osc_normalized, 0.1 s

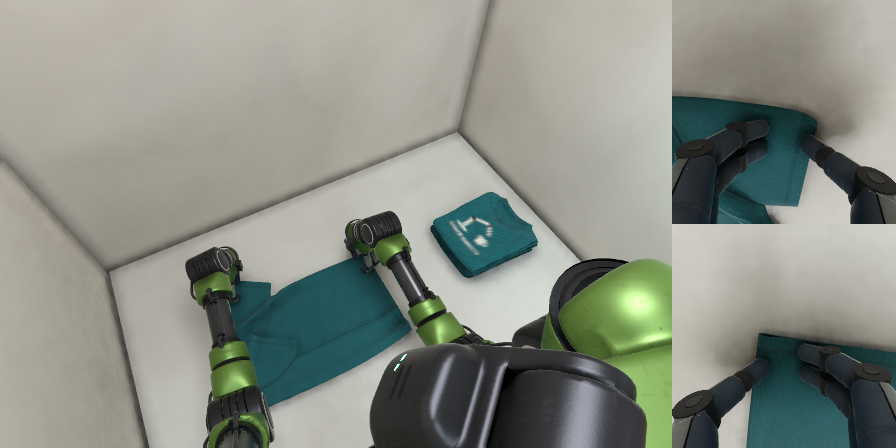R 606 -211 18, -2 0 -100, -97 -24 2, 27, tips 0 -23 145, 12 21 146, -12 22 147. L 685 131 18, -2 1 -100, 88 -47 -2, 29, tips 0 23 145, 12 -23 146, -12 -23 146. Base. Camera 41 99 1107, 53 -23 -82, -44 -90 -4

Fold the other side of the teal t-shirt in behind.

[0.000, 0.000, 0.000, 0.000, 0.000, 0.000, 0.55, 0.000, -0.004, 0.007, 0.000, 0.005, 0.006, 0.000, 0.000, 0.000, 0.000, 0.000, 0.000, 0.000, 0.000, 0.000, 0.52, 0.000, 0.000, 0.000, 0.000, 0.000, 0.000, 0.000, 0.000, 0.000, 0.000, 0.000, 0.000]
